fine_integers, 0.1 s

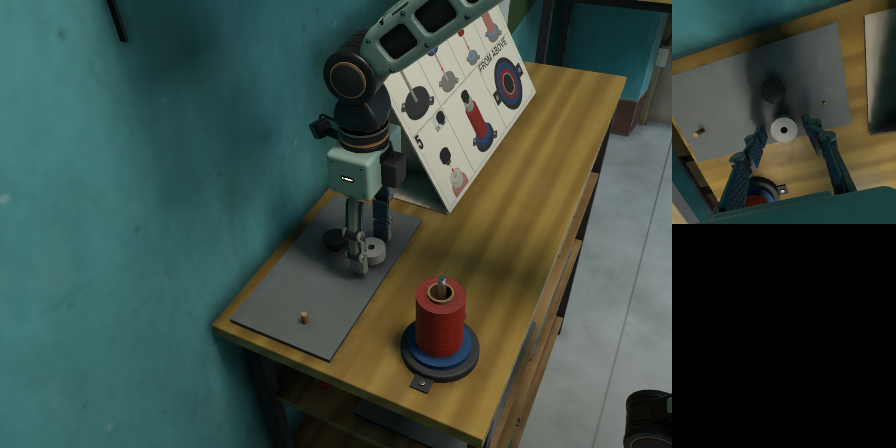R 616 -54 40, 1 0 -100, -20 -98 0, 62. Camera 413 554 643, 29 -70 -66, -95 -31 -9
61603,-5442,3966,31231,-3168,98,6180

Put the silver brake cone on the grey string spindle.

61603,-5442,3966,31230,-3162,124,3375
